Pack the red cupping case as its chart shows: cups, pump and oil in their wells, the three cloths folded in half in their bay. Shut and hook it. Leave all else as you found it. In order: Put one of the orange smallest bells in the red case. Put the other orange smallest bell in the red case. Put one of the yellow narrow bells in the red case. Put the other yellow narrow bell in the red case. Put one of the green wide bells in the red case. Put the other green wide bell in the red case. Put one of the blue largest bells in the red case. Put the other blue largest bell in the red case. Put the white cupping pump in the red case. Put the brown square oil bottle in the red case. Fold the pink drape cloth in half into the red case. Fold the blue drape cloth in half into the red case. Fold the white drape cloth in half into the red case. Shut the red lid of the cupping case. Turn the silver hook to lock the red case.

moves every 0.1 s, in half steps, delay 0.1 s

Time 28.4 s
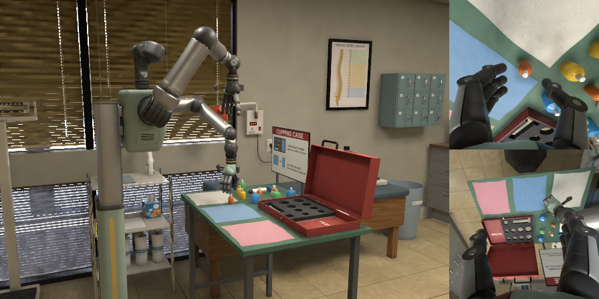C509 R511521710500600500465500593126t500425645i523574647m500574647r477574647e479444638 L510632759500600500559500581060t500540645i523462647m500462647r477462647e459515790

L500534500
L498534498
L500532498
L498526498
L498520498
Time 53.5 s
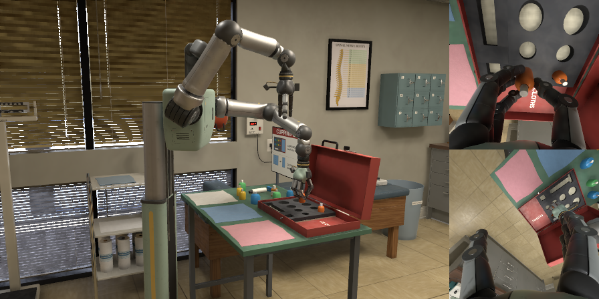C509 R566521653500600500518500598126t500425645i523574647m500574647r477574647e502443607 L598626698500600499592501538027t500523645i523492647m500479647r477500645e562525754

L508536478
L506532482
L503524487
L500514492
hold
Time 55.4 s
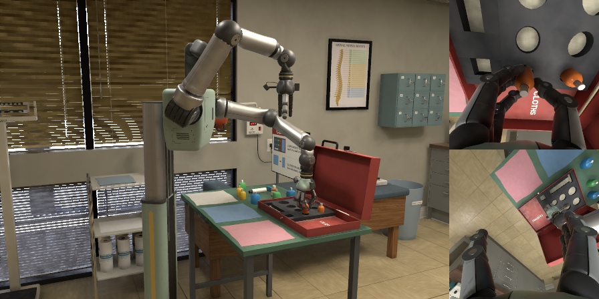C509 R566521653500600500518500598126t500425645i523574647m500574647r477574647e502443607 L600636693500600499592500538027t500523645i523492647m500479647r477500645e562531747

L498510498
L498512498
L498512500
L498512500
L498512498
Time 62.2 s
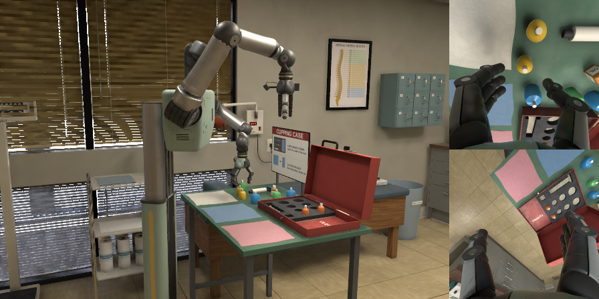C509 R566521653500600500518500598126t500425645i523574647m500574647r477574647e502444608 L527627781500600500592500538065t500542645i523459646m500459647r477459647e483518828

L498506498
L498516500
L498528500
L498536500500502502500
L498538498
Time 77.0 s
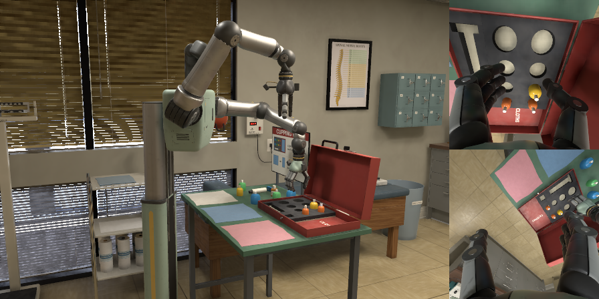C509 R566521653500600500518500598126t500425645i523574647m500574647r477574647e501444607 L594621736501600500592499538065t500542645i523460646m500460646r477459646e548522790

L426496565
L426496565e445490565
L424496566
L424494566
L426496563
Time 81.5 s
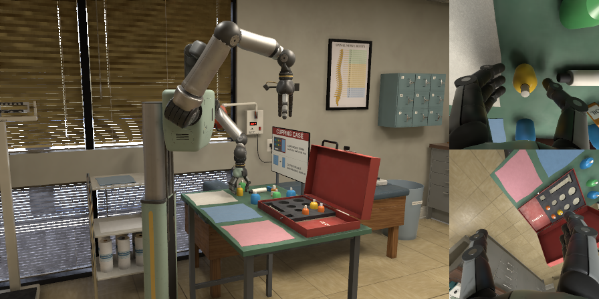C509 R566521653500600500518500598126t500425645i523574647m500574647r477574647e502444607 L524645801500600500592500538064t500542645i523460646m500460646r477460646e481518828

Li500505500m500505500r500505500
Lt500495500i500505500m500505500r500505500
Lt500495500i500505500m500505500r500505500
Lt500495500i500505500m500505500r500505500
Lt500495500i500505500m500505500r500505500
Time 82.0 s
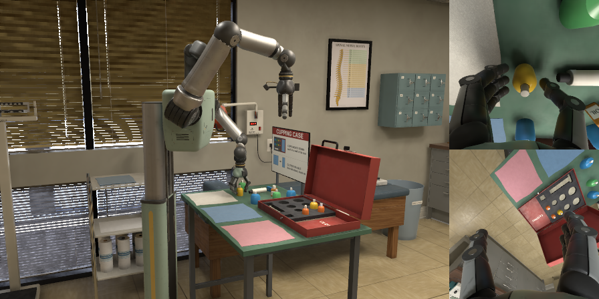C509 R566521653500600500518500598126t500425645i523574647m500574647r477574647e502444607 L524645801500600500592500538051t500536645i523467647m500467646r477466646e481518828

Lt500495500i500505500m500505500r500505500
Lt500495500i500505500m500505500r500505500
Lt500495500i500505500m500505500r500505500
Lt500495500i500505500m500505500r500505500
Lt500494500i500505500m500505500r500505500
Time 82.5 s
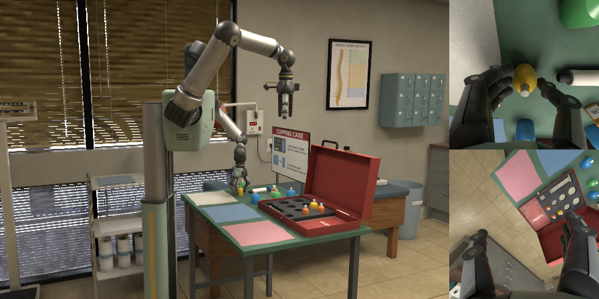C509 R566521653500600500518500598126t500425645i523574647m500574647r477574647e502444607 L524645801500600500592500538037t500529645i523475647m500474647r477474646e481518828

Lt500499500i500505500m500499500r500505500
Li500505500m500499500r500505500
Li500505500r500505500
Li500505500m500501500r500505500
Li500500499r500505500
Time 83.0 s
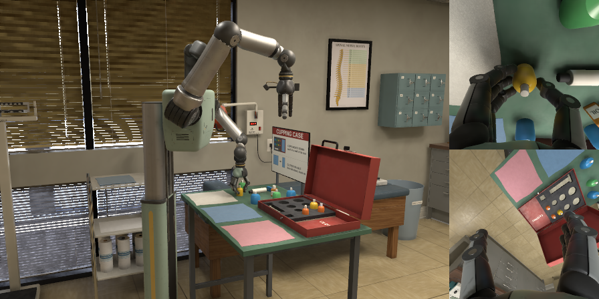C509 R566521653500600500518500598126t500425645i523574647m500574647r477574647e502444607 L524645801500600500592500538037t500528645i523480647m500473647r477481646e481518828

Li500499500r500505501
Lr500505500
Lr500505500
Lr500506500
Lr500505500
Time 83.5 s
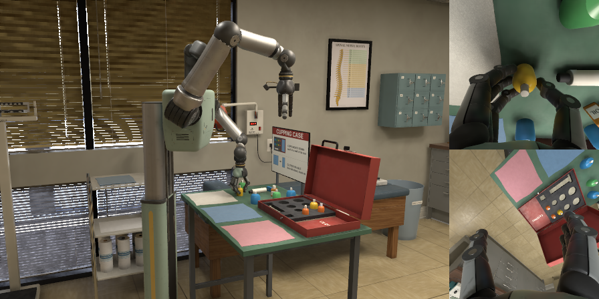C509 R566521653500600500518500598126t500425645i523574647m500574647r477574647e502444607 L524645801500600500592500538037t500529645i523479647m500474647r477488647e481518828

Lr500506500
Lr500506500
Lt500495499i500503499m500503499r500502499
Lt500490498i500505499m500505499r500502498
Lt500488496i500506498m500507498r500502497
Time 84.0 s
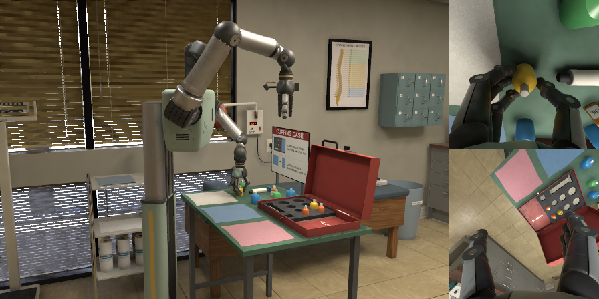C509 R566521653500600500518500598126t500425645i523574647m500574647r477574647e502444607 L524645801500600500592500538036t500528645i523480647m500474647r477495646e481518828

hold
Lt500489497i500507498m500508498r500502499
Lm500509498
hold
Lt500491497
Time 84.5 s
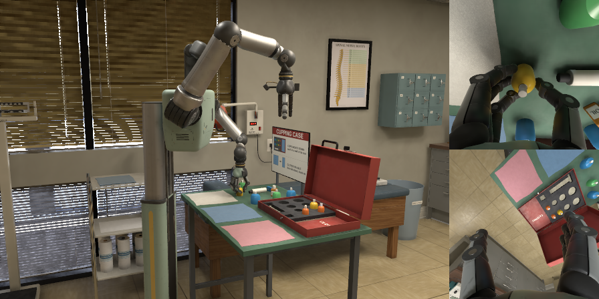C509 R566521653500600500518500598126t500425645i523574647m500574647r477574647e502444607 L524645801500600500592500538034t500525645i523480647m500473647r477497644e481518828

hold
L498492498
L498482498
L498466498
L498452500
L498442498
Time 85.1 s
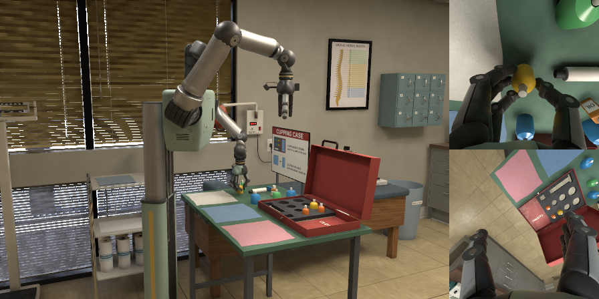C509 R566521653500600500518500598126t500425645i523574647m500574647r477574647e502444607 L524638801500600500592500538034t500525644i523480647m500474647r477497644e476516829

L498438498
L501440496
L504448491
L514458479
L526472462
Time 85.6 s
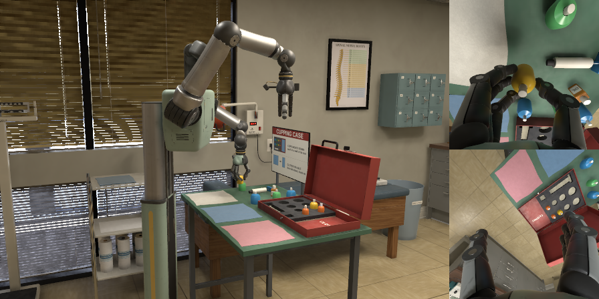C509 R566521653500600500518500598126t500425645i523574647m500574647r477574647e502444607 L525624799500600500592500538034t500525644i523480647m500474647r477497644e469514828

L541484444
L552492429
L558496420
L558498418498500500500
L558498418
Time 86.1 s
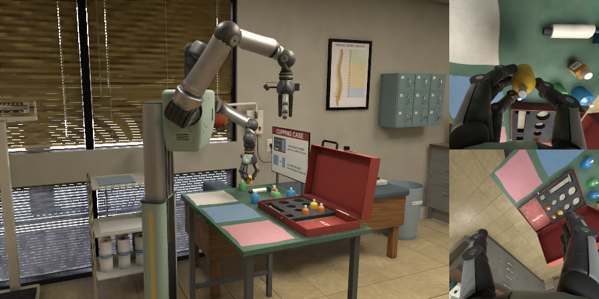C509 R566521653500600500518500598126t500425645i523574647m500574647r477574647e502444608 L540622780500600500592500538034t500525644i523480647m500474647r477497644e494518827

L556498420
L558498418500500498500
L556498418e600510454
L556498418e599506446
L558498420e594502441
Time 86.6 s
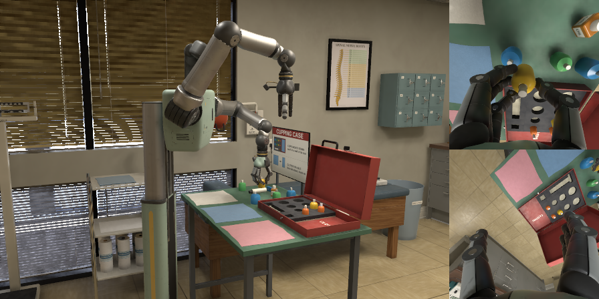C509 R566521653500600500518500598126t500425645i523574647m500574647r477574647e502444607 L557622758500600500592500538034t500525644i523480647m500474647r477497644e522522815

L556498420e585508437
L558496418e579510432
L556498418e573508429
L556498420e568502426
L554498421e563492423
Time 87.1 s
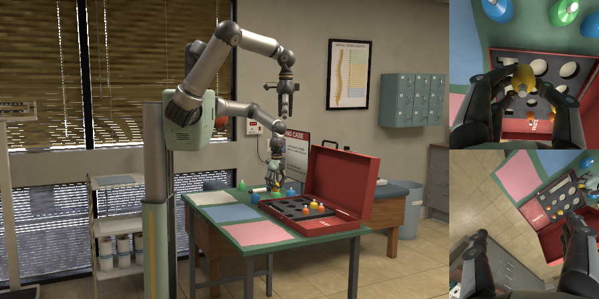C509 R566521653500600500518500598126t500425645i523574647m500574647r477574647e502444607 L573622736499600500592500538034t500525644i523480647m500474647r477497644e544523796

L556498420e560486417
L557498422
L550498430
L540504440
L529514455
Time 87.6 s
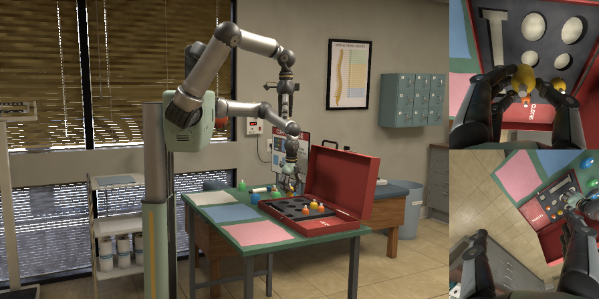C509 R566521653500600500518500598126t500425645i523574647m500574647r477574647e501444608 L587622718499600500592501538034t500525644i523480647m500474647r477497644e555522779

L521522467
L515530474
L514534479
L512538481
L511536483
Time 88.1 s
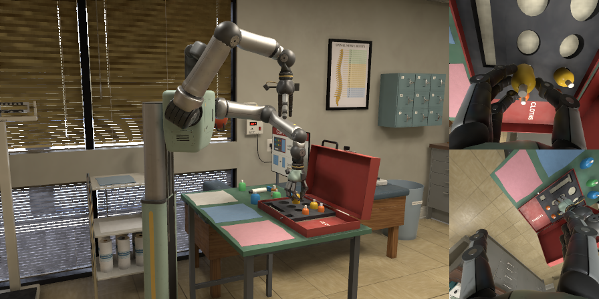C509 R566521653500600500518500598126t500425645i523574647m500574647r477574647e501444608 L593631709500600500592500538034t500525644i523480647m500474647r477497644e559528765

L507526486
L502514491
L499504496
L498500498
hold
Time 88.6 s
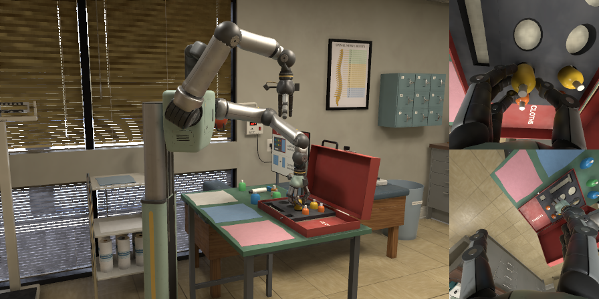C509 R566521653500600500518500598126t500425645i523574647m500574647r477574647e501444608 L595635707500600500592500538034t500525644i523480647m500474647r477497644e560530762

hold
L500500498
L502502498
L502504498
L500506500
L498508500
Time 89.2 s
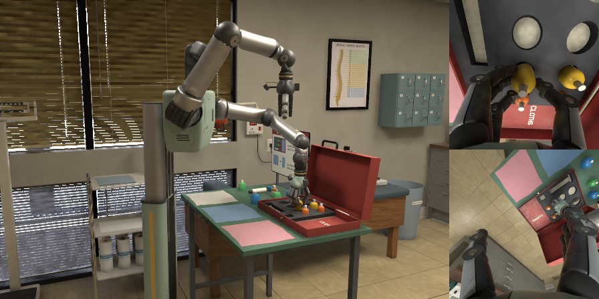C509 R566521653500600500518500598126t500425645i523574647m500574647r477574647e501444608 L595637707500600500592500538034t500525644i523480647m500474647r477497644e560531762

L498512500
L498512498t500492498i500508497m500510497
L498512498
L498512500
L496512501t500494499i500505499m500507499r500499501
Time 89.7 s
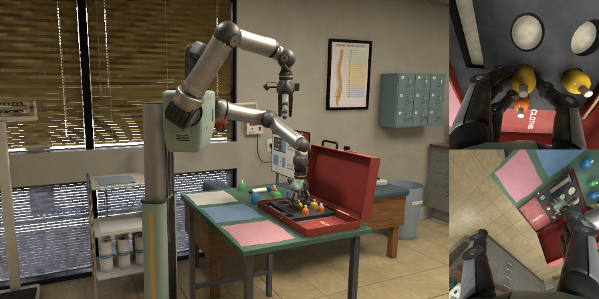C509 R566521653500600500518500598126t500425645i523574647m500574647r477574647e501444608 L595640707500600500592500538034t500526645i523481646m500474646r477497644e560533761

L496510499
L498506498m500506499
Lt500492498m500507499
Lt500491498i500506499m500508499r500501500
Lt500490497i500506498m500508498r500501499
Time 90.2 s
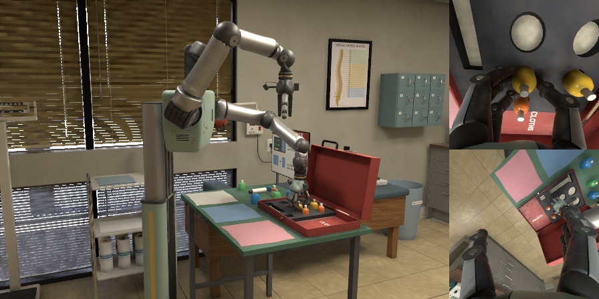C509 R566521653500600500518500598126t500425645i523574647m500574647r477574647e501444608 L595641707500600500592500538034t500526645i523481646m500475646r477496645e560534760

hold
Lt500492499i500505499m500506499
Lt500498500i500502500m500502500r500500501
Lt500501500i500500501m500500501r500499501
Li500499500m500499500r500498501
Lt500501500r500498500
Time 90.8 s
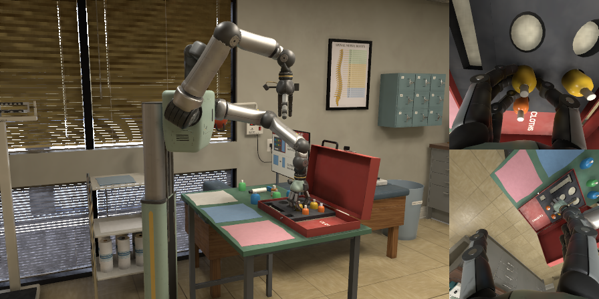C509 R566521653500600500518500598126t500425645i523574647m500574647r477574647e501444608 L596641707500600500592500538036t500527645i523481646m500474646r477497645e560534760

Lt500501500i500498500m500498500r500498500
Lt500504500i500496500m500496500r500496500
L496506499t500508500i500490500m500491500r500490500
Lt500512500i500486501m500488501r500484501
Lt500512500i500485501m500487501r500483501
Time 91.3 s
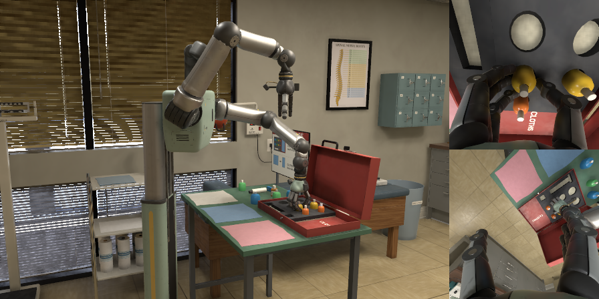C509 R566521653500600500518500598126t500425645i523574647m500574647r477574647e501444608 L596641707500600500592500538042t500530644i523476646m500470645r477490645e560534760

Lt500510500i500487501m500489501r500484501
Lt500502500m500490501r500488501
Lt500497500i500492501
Lt500495500
Lt500494500m500495501r500498500
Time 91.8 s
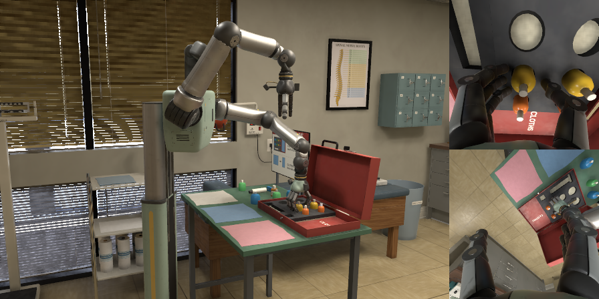C509 R566521653500600500518500598126t500425645i523574647m500574647r477574647e501444608 L596641707500600500592500538058t500538645i523466646m500462646r477471647e560534760

Li500497502m500495502
Lt500498500i500500501m500501501
Lt500498500i500503501m500504501
Li500503500m500505500
Li500503500m500505500
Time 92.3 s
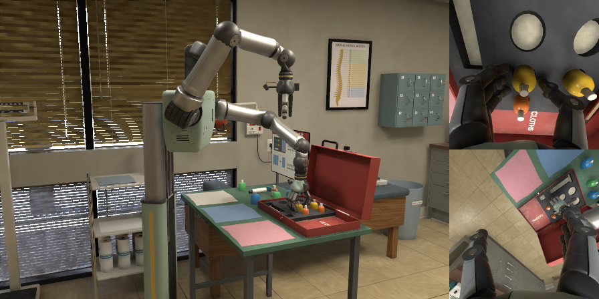C509 R566521653500600500518500598126t500425645i523574647m500574647r477574647e501444608 L595641707499600499592501538053t500533645i523467646m500463646r477470646e560534760

Lm500505500
hold
Lt500499500i500501500m500501500
Lt500495499i500502500m500502500r500502500
Lt500491499i500504500m500504500r500504500
hold
L498496502t500499500i500501500m500501500r500499500
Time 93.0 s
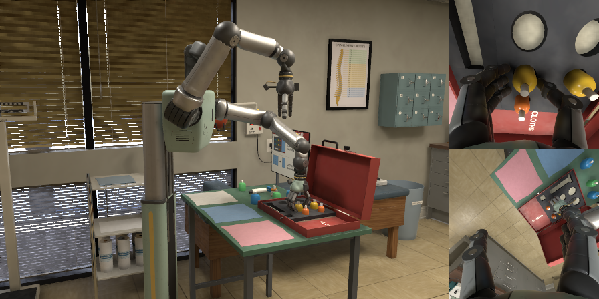C509 R566521653500600500518500598126t500425645i523574647m500574647r477574647e501444608 L595641706499600499592501538044t500527644i523469646m500466646r477472646e560534760

L499484504t500510501i500493501m500495501r500491501
L498464500t500517501i500488500m500491500r500485500
L498448498t500516501i500489500r500487500e503468505
L498440500m500495500
L497440505
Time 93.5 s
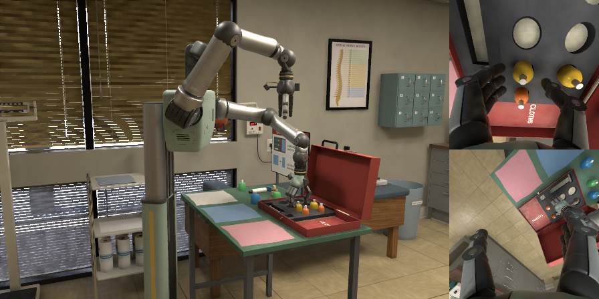C509 R566521653500600500518500598126t500425645i523574647m500574647r477574647e501444607 L595632707500600500592500538066t500542645i523459647m500458647r477458646e560528763

L492448512500498500500
L491458524500494500500i500499500
L485470546500490500500
L479480566500486500500
L475488583500484500500
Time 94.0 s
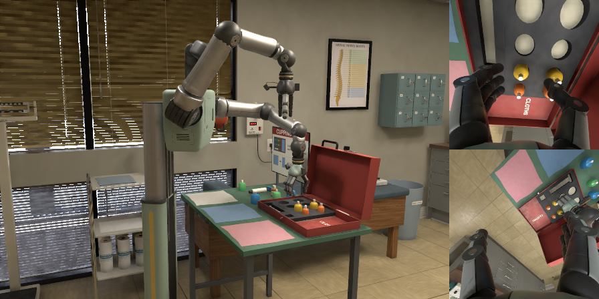C509 R566521653500600500518500598126t500425645i523574647m500574647r477574647e501444607 L593622715500600500590500543069t500544645i523458646m500457647r477457646e558523771

L473492592500482500500
L471494592500480502500
L471494594500480502500e458488569
L473494592502480500500
L472494590502480500500
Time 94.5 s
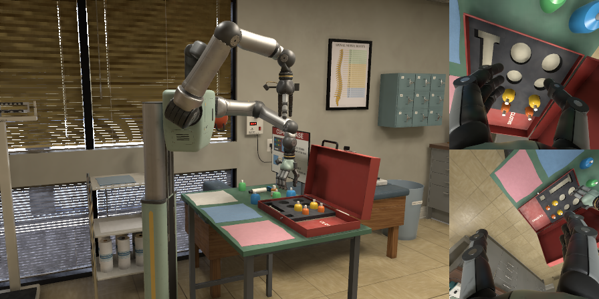C509 R566521653500600500518500598126t500425645i523574647m500574647r477574647e501444608 L586620740500600500581500559069t500544645i523458646m500457647r477457646e547521792

L470496590500482500500
L472502590500486500500
L477512581502490500500
L478520570
L481522553
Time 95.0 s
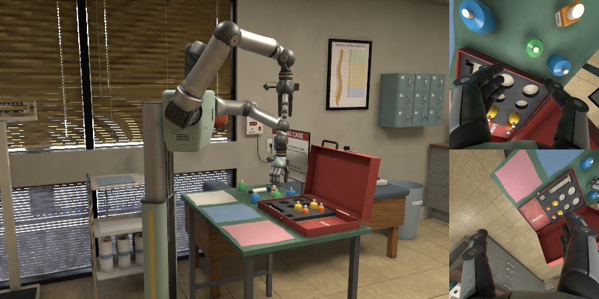C509 R566521653500600500518500598126t500425645i523574647m500574647r477574647e501444608 L579623766501600500572499569069t500544645i523458646m500457647r477457646e529521810

L485520542
L490514531
L491510523
L494504510
hold
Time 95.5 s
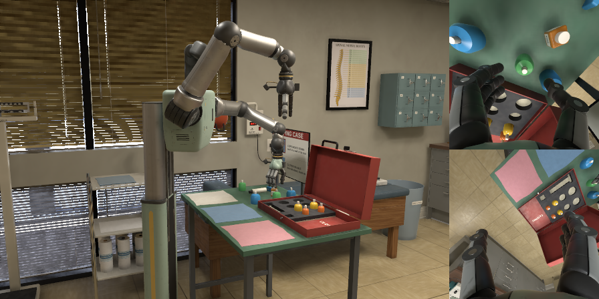C509 R566521653500600500518500598126t500425645i523574647m500574647r477574647e501444608 L576627774500600500572499569069t500544645i523458646m500457647r477457646e524522814

L500498498500498500500
hold
hold
L497506497
L497518497
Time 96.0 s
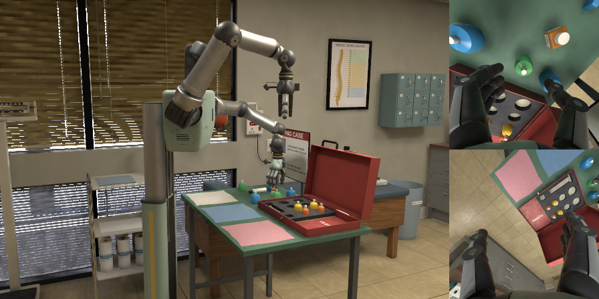C509 R566521653500600500518500598126t500425645i523574647m500574647r477574647e501444608 L577628774500600500571499570069t500544645i523458646m500457647r477457646e525522814

L498530498
L498538498e519506486
L498540498500500500500e517510486
L500536498
L497534497
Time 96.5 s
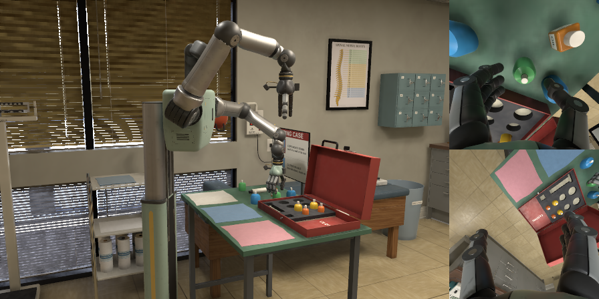C509 R566521653500600500518500598126t500425645i523574647m500574647r477574647e502444607 L577637774500600500571500570069t500544645i523458646m500457647r477457646e527524812

L498532498500500500500
L496528499
L498520498
L498510498
hold
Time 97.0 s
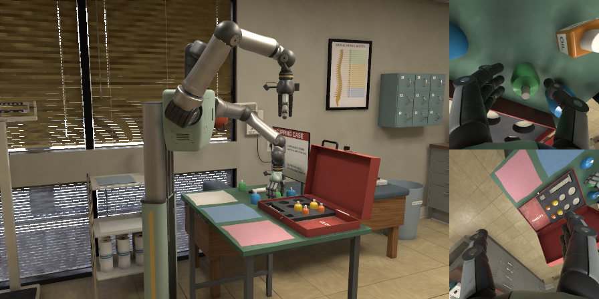C509 R566521653500600500518500598126t500425645i523574647m500574647r477574647e502444607 L577645774500600500571500570069t500544645i523458646m500457647r477457646e530528809

hold
Lt500499500i500502500m500502500r500502500
Lt500495500i500505500m500505500r500505500
hold
Li500505500m500505500r500505500
Lt500495500i500505500m500505500r500505500
Lt500495500i500505500m500505500r500505500
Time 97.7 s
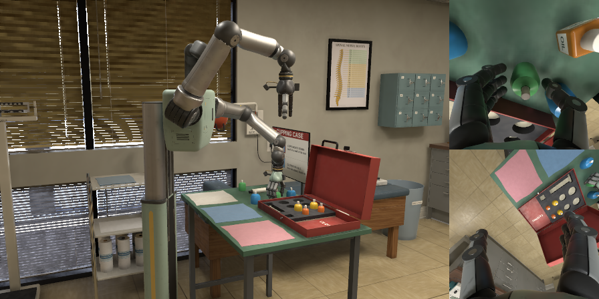C509 R566521653500600500518500598126t500425645i523574647m500574647r477574647e502444607 L577645774500600500571500570060t500540645i523463647m500463647r477462646e529528809

Lt500495500i500505500m500505500r500505500
Lt500495500i500505500m500505500r500505500
Lt500495500i500505500m500505500r500505500
Lt500494500i500505500m500506500r500505500
Lt500494500i500505500m500506500r500505500
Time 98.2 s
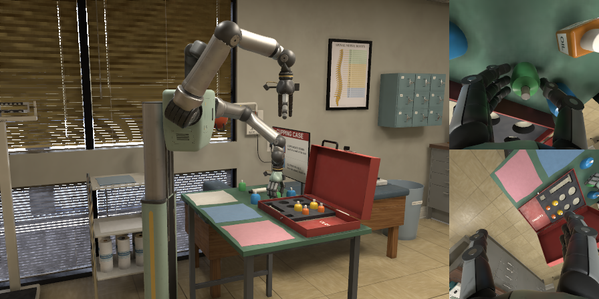C509 R566521653500600500518500598126t500425645i523574647m500574647r477574647e502444607 L577645774500600500571500570046t500534645i523470647m500470647r477470647e529528809

Lt500499500i500505500m500502500r500505500
Li500505500m500501499r500505500
Li500505500r500505500
Li500505500r500505500
Li500505500m500501500r500505500
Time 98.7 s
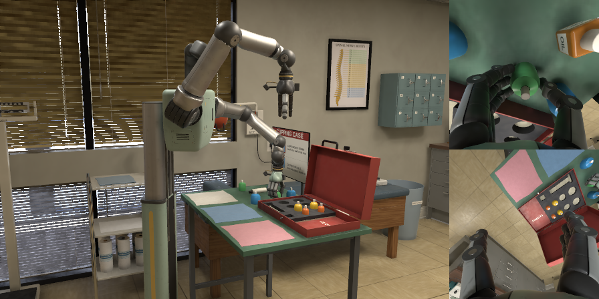C509 R566521653500600500518500598126t500425645i523574647m500574647r477574647e502444607 L577645774500600500571500570044t500533646i523477647m500471647r477477647e529528809

Li500499500r500505500
Li500499500r500505500
Lr500505500
Lr500505500
Lr500505500
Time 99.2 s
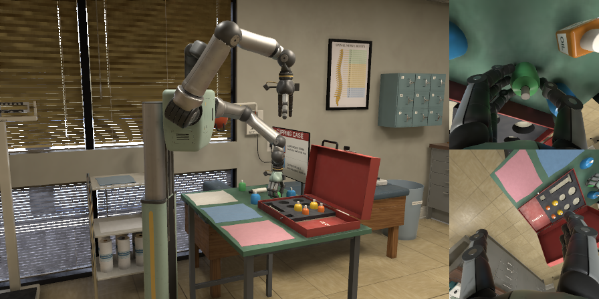C509 R566521653500600500518500598126t500425645i523574647m500574647r477574647e502444607 L577645774500600500571500570045t500533646i523476647m500471647r477485647e529528809

Lr500505500
Lr500505500
Lr500505500
Lr500506500
Lr500506500
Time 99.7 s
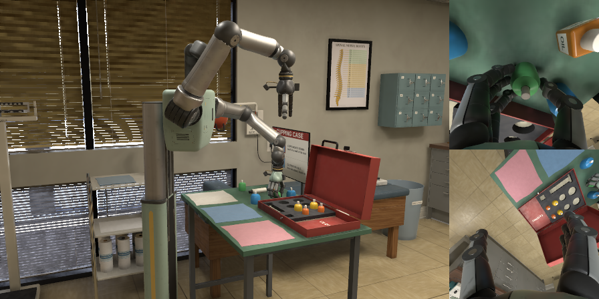C509 R566521653500600500518500598126t500425645i523574647m500574647r477574647e502444607 L577645774500600500571500570045t500533646i523476647m500471647r477490647e529528809

Lt500497499i500502500r500502499
Lt500493498i500504499m500503499r500503498
Lt500488497i500506498m500505499r500505497
Lt500488497i500506498m500506499r500507497
Lt500492498i500504499m500504499r500505498
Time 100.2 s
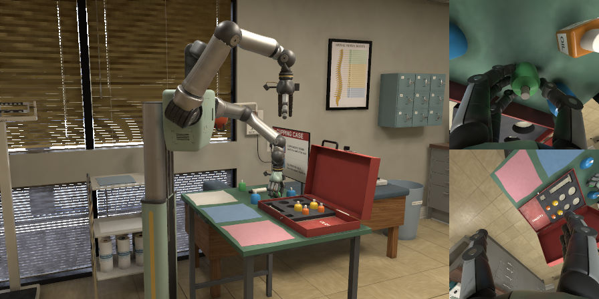C509 R566521653500600500518500598126t500425645i523574647m500574647r477574647e502444607 L577645774500600500571500570042t500531645i523478647m500472647r477491647e529528809

hold
Lr500504498
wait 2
L498486498
L498472498
L498458498
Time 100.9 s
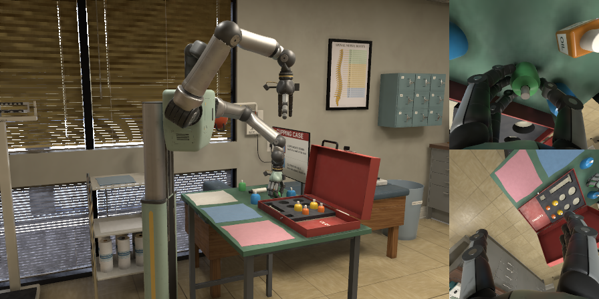C509 R566521653500600500518500598126t500425645i523574647m500574647r477574647e502444607 L577643774500600500571500570042t500532645i523477647m500472646r477491647e529527810

L498446498
L498440500
L498438498
L501440496
L504444491500502500500
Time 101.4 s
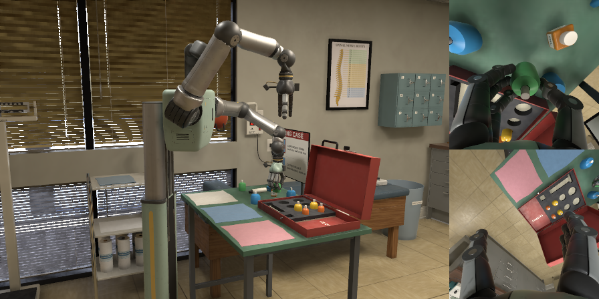C509 R566521653500600500518500598126t500425645i523574647m500574647r477574647e502444607 L577628774500600500571500570042t500532645i523477647m500472646r477491647e525522813

L512456481500506500500
L521470467500510502500e530484479
L540482446500516502500
L553492431500520500500
L557498422500522500500
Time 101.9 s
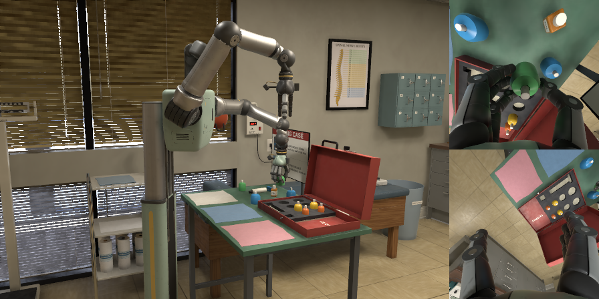C509 R566521653500600500518500598126t500425645i523574647m500574647r477574647e502444607 L584620765500600500578500563042t500532645i523477647m500472646r477491647e535519806

L557498422500522500500
L559496422500524500500
L555498425500522498500
L547502435500518498500
L540508446502516498500
